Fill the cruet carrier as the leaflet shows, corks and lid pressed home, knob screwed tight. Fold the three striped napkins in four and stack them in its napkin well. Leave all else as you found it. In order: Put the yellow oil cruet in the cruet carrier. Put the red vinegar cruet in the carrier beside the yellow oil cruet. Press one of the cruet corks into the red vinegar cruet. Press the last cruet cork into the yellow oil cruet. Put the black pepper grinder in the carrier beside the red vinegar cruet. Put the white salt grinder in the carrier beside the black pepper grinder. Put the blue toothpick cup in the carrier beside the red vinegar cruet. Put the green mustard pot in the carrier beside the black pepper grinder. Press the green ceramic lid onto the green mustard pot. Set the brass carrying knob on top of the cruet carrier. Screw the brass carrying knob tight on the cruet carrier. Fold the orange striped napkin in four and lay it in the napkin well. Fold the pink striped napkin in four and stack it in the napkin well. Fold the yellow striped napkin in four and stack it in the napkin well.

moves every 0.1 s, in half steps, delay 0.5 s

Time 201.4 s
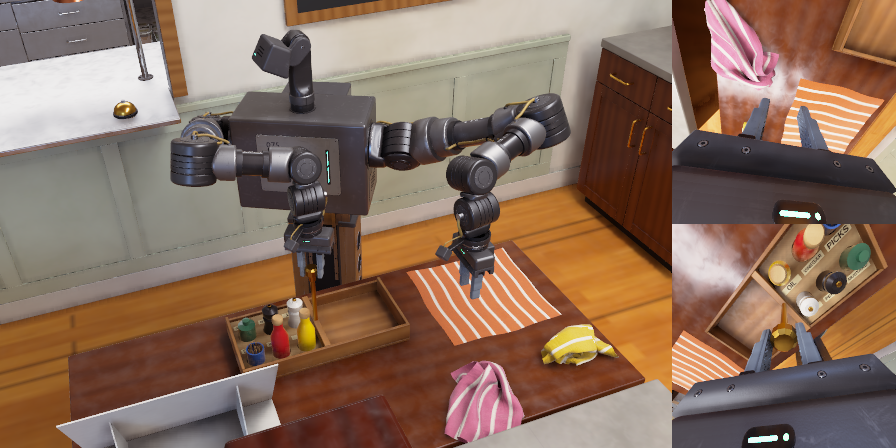C535 R476762579499600498406500534032e417680576 L566755552500600500467500594040e607672595

R500500500499590498500
R500500500500590497500
R500500500499590498500
R500500500499590498500
R500500500499590498500
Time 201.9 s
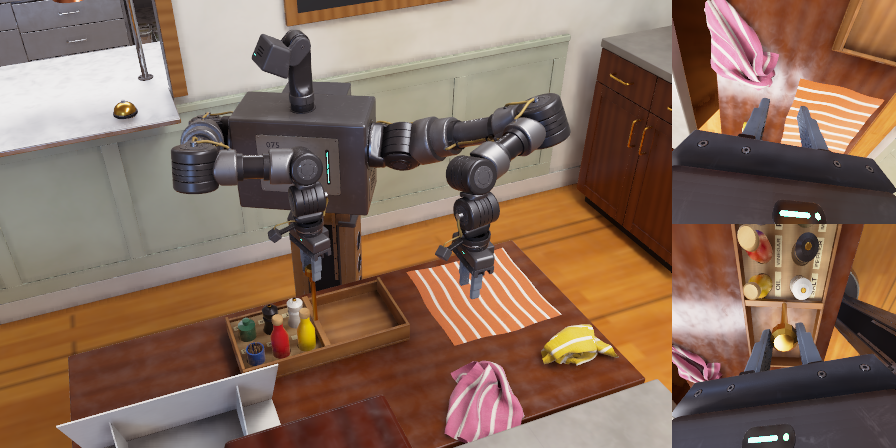C535 R476762579499600499454500589032e417683575 L566755552500600500467500594040e607672595

R500500500499590498500
R500500500499582498500
R500500500499552498500
hold
hold
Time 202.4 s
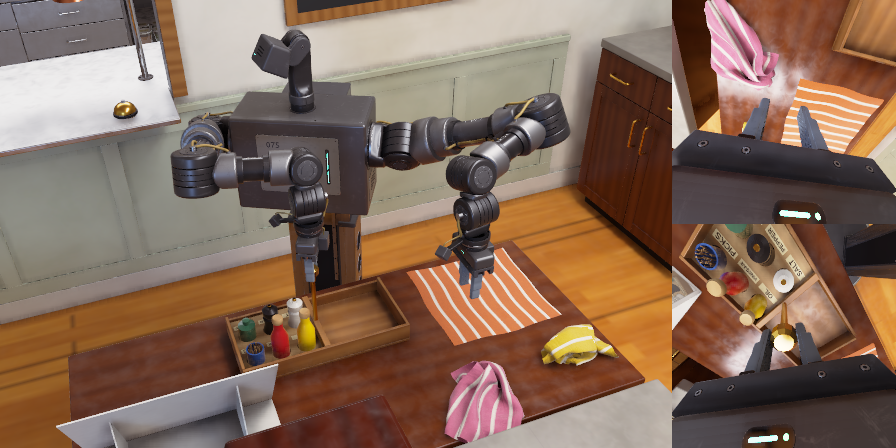C535 R476762579499600500527500596032e417685574 L566755552500600500467500594040e607672595

R500500500500500500500
hold
R500500500500500500518
hold
hold
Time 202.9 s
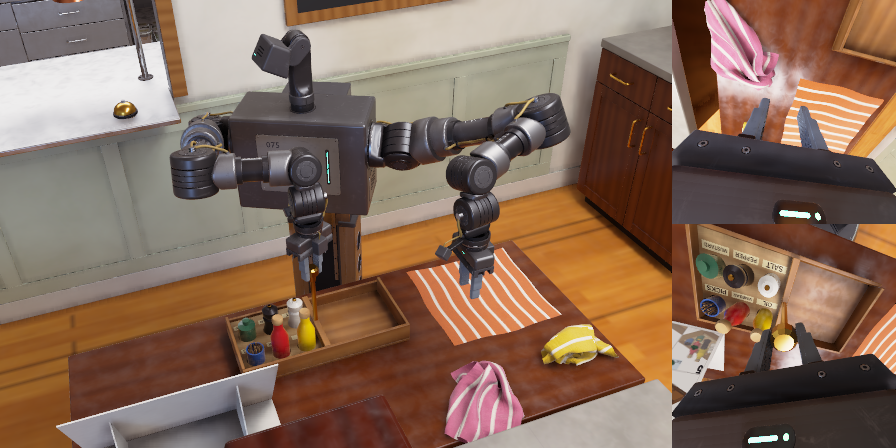C535 R476762579499600500566500575032e417685574 L566755552500600500467500594040e607672595

hold
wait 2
R498500501500486500500
R498500501500440500500
R500500500500396500500
R500500500500370500500
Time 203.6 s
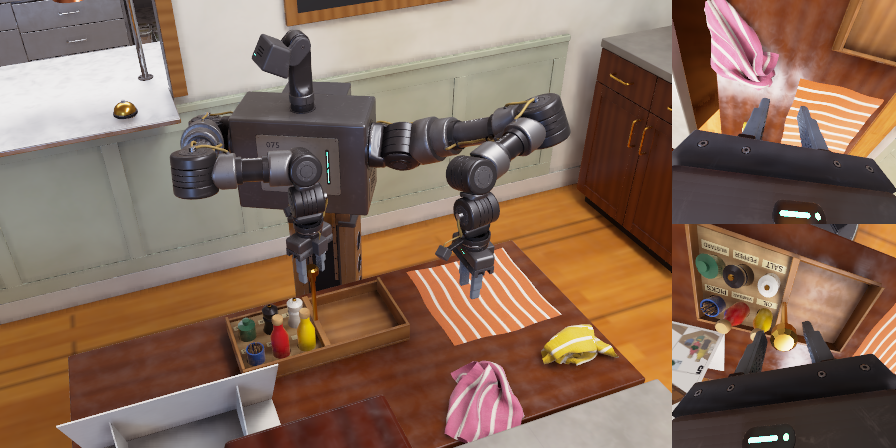C535 R476762579499600500566500575050e417685574 L566755552500600500467500594040e607672595

R500500500498364501500
R500498500498364501500
R497498500498364501500
R497500500501364502500
R499500498500364500500
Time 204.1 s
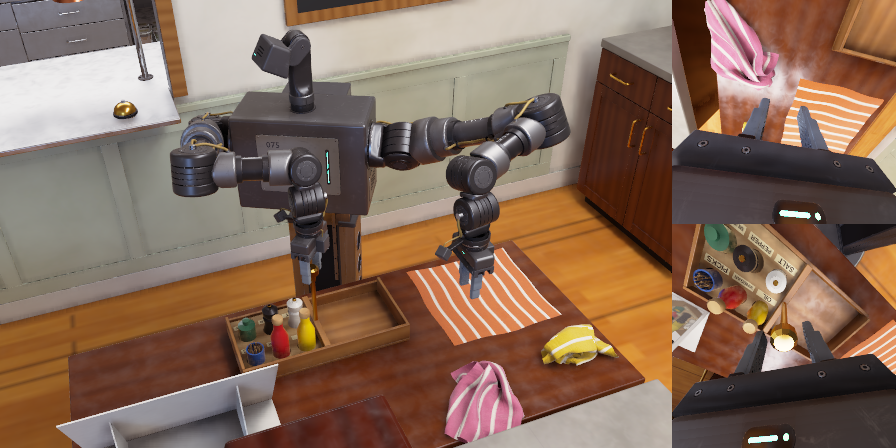C535 R476762579499600500517500599050e417683575 L566755552500600500467500594040e607672595

R500500500500364500500
R501500502498364501500
R501498502498364501500
R500498500498364501500
R500500500500364500500
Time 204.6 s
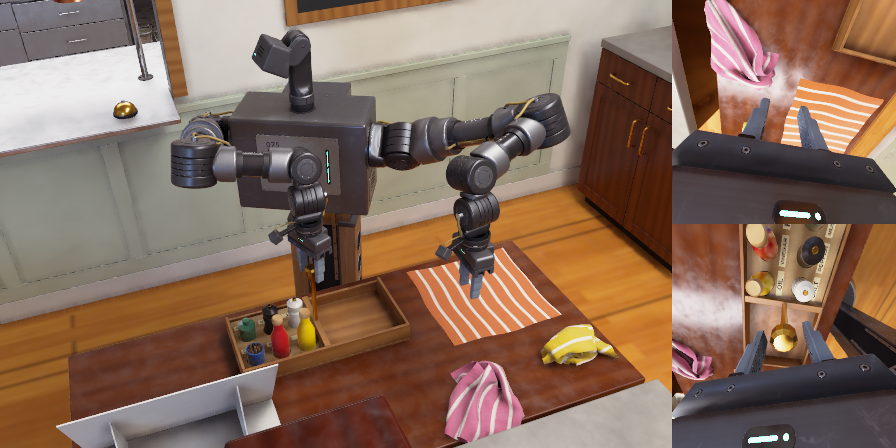C535 R475762578499600499418500557050e417679576 L566755552500600500467500594040e607672595

R500500500500378500500
R498500501500424500500
R498500501500468500500
R500500500
hold
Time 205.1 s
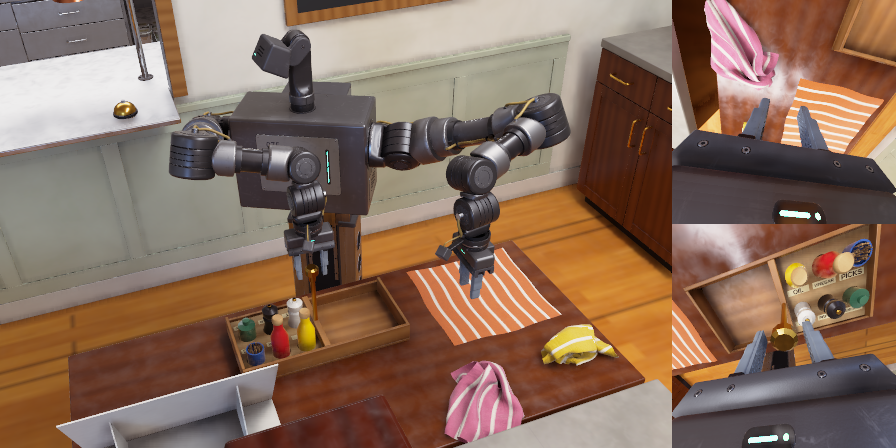C535 R476762579501600498413500451050e417675578 L566755552500600500467500594040e607672595

hold
hold
R498500501500502500496
hold
R500500500500500500496
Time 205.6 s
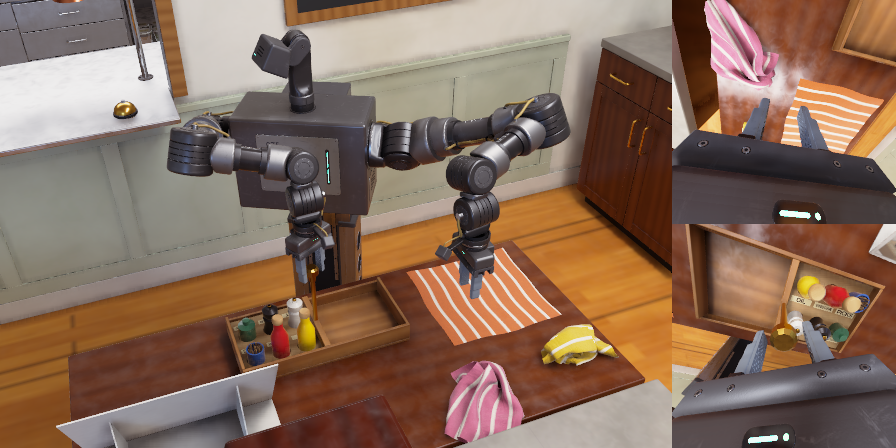C535 R476762578501600498434500425050e416674578 L566755552500600500467500594040e607672595

hold
R500500500500500500496
hold
R498500501500500500496
hold
R500498500500500500496
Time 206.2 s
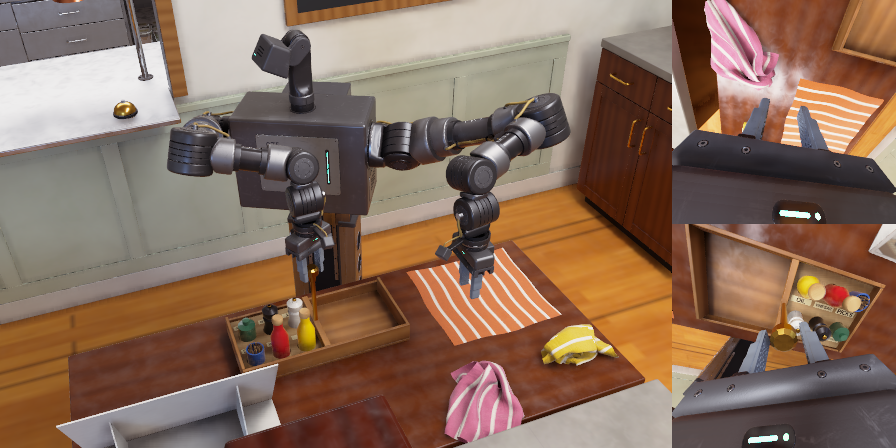C535 R476762578501600498434500425043e417674578 L566755552500600500467500594040e607672595

hold
R500498500500500500496
hold
R500498500500500500496
hold
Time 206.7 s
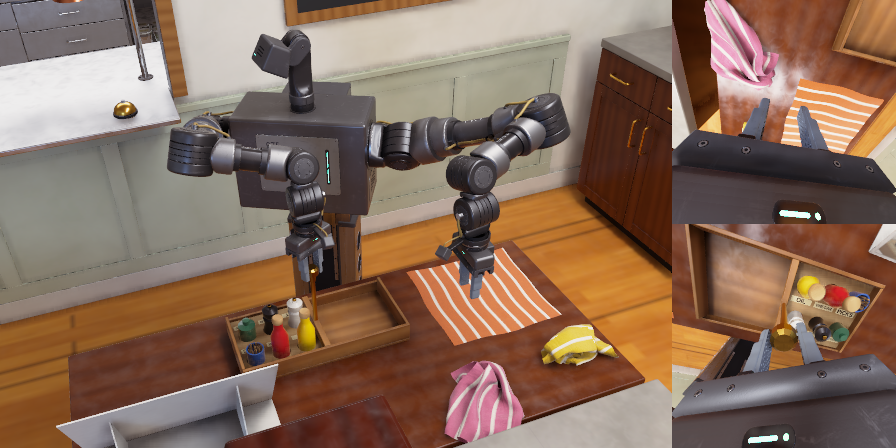C535 R476762579501600498434500425033e417674578 L566755552500600500467500594040e607672595

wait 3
R500498500500510500500
R500498500500540500500
R500498500500570500500
R500498500500586500500
R500500500500590500500
R500500500500590500500
R500500500499590498500
R500500500500590497500
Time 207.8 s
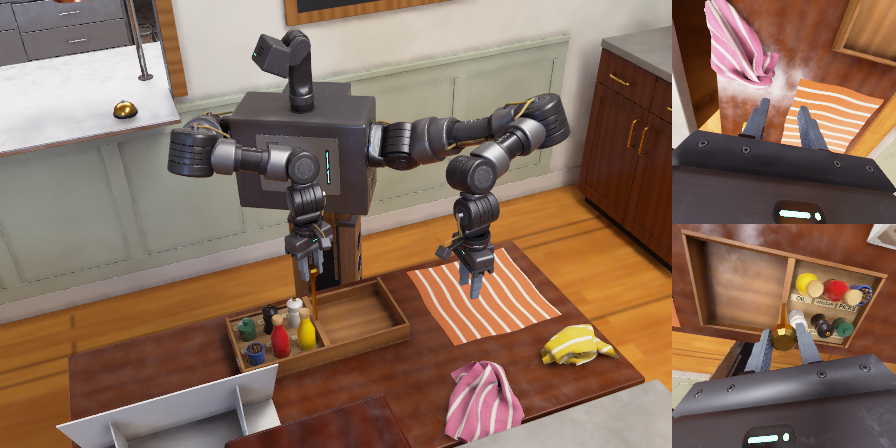C535 R476762579501600498419500442032e417675578 L566755552500600500467500594040e607672595

R500500500500590497500
R500500500500592497500
R500500500502592499500
R500500500500590497500
R500500500499590498500
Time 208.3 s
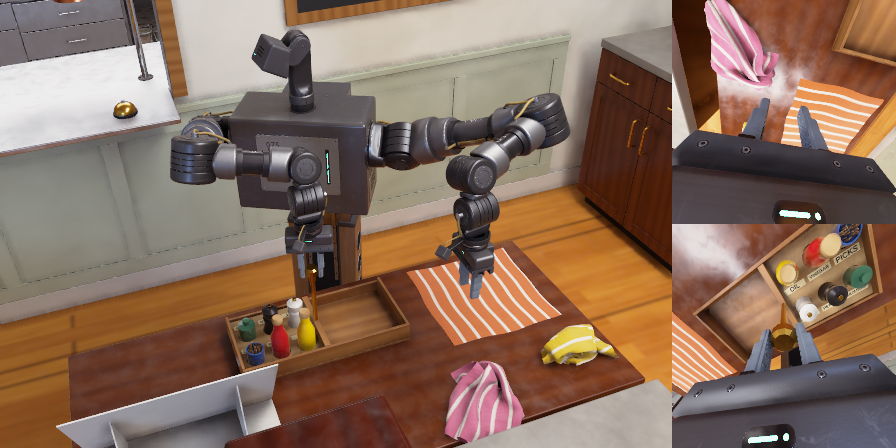C535 R476762579500600498401500512032e417678576 L566755552500600500467500594040e607672595

R500500500499590498500
R500500500499590498500
R500500500499590498500
R500500500499590498500
R500500500499590498500
